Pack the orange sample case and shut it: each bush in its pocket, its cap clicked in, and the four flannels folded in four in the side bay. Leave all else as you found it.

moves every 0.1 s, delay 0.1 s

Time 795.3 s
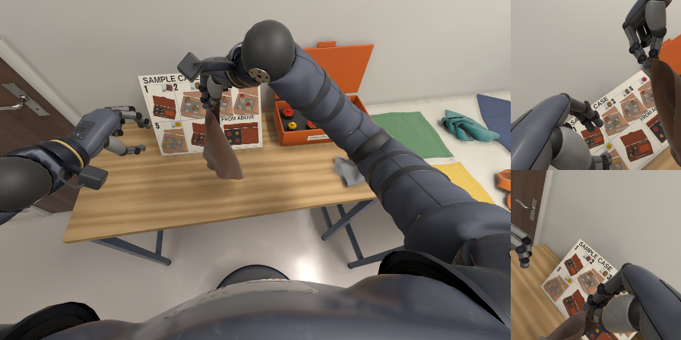C558 R476576343470595506450479584000t514541625i524547625m506551626r490543556l478542550e565586319 L436586328521584549489552415037t515479624i524428626m506427625r490460566l479461560e365565228 E492558

hold
hold
hold
hold
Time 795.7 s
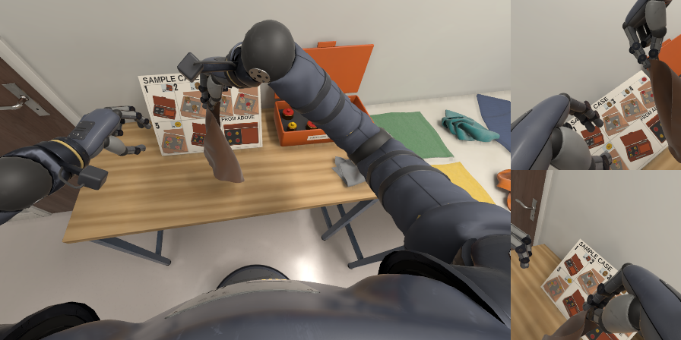C558 R476576343470595506450479584000t514541625i524547625m506551626r490543556l478542550e565586319 L436586328521584549489552415037t515479624i524428626m506427625r490460566l479461560e365565228 E492558

hold
hold
hold
hold
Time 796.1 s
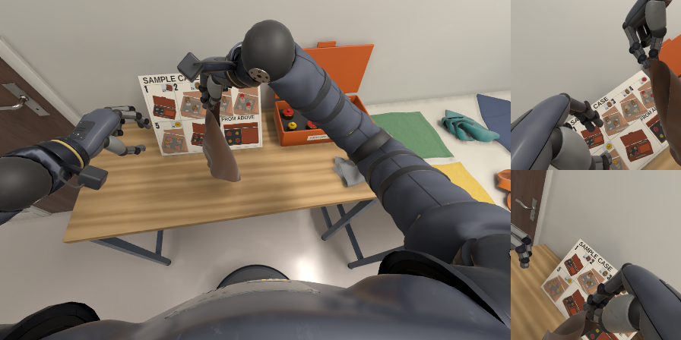C558 R476576343470595506450479584000t514541625i524547625m506551626r490543556l478542550e565586319 L436586328521584549489552415037t515479624i524428626m506427625r490460566l479461560e365565228 E492558

hold
hold
hold
hold
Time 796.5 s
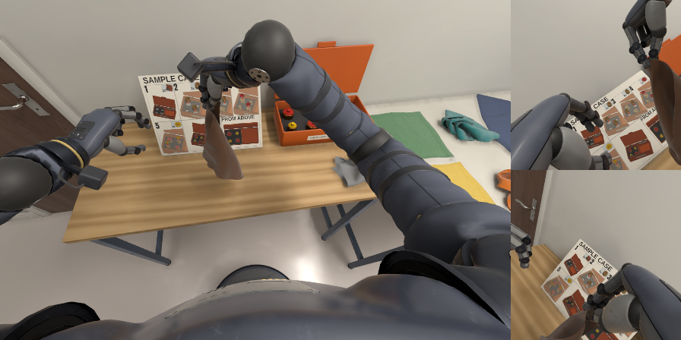C558 R476576343470595506450479584000t514541625i524547625m506551626r490543556l478542550e565586319 L436586328521584549489552415037t515479624i524428626m506427625r490460566l479461560e365565228 E492558

hold
hold
hold
hold
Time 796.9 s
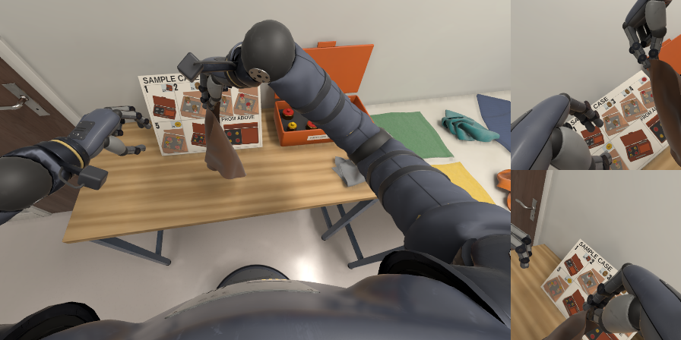C558 R476576343470595506450479584000t514541625i524547625m506551626r490543556l478542550e565586319 L436586328521584549489552415037t515479624i524428626m506427625r490460566l479461560e365565228 E492558

hold
hold
hold
hold
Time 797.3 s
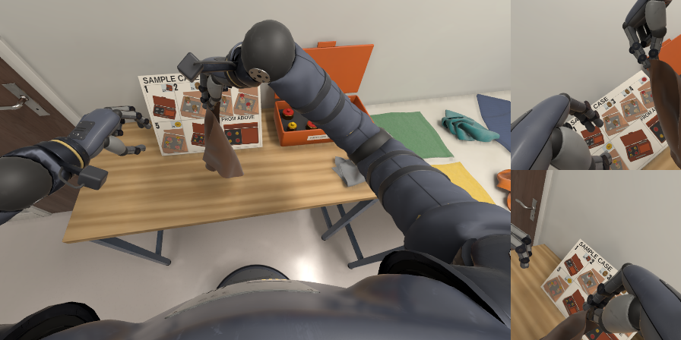C558 R476576343470595506450479584000t514541625i524547625m506551626r490543556l478542550e565586319 L436586328521584549489552415037t515479624i524428626m506427625r490460566l479461560e365565228 E492558

hold
hold
hold
hold
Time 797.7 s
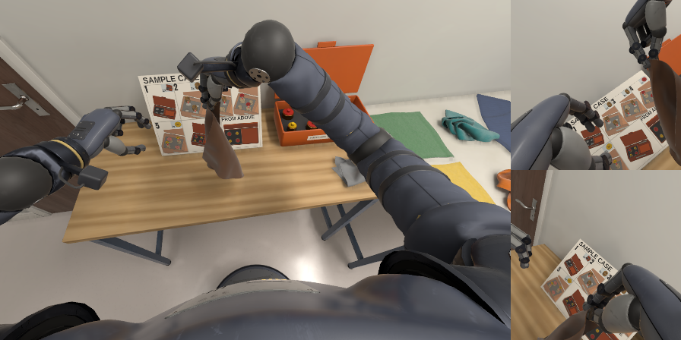C558 R476576343470595506450479584000t514541625i524547625m506551626r490543556l478542550e565586319 L436586328521584549489552415037t515479624i524428626m506427625r490460566l479461560e365565228 E492558

hold
hold
hold
hold
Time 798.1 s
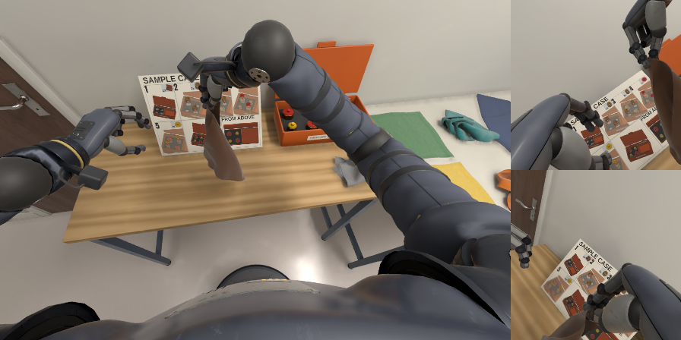C558 R476576343470595506450479584000t514541625i524547625m506551626r490543556l478542550e565586319 L436586328521584549489552415037t515479624i524428626m506427625r490460566l479461560e365565228 E492558

hold
hold
hold
hold
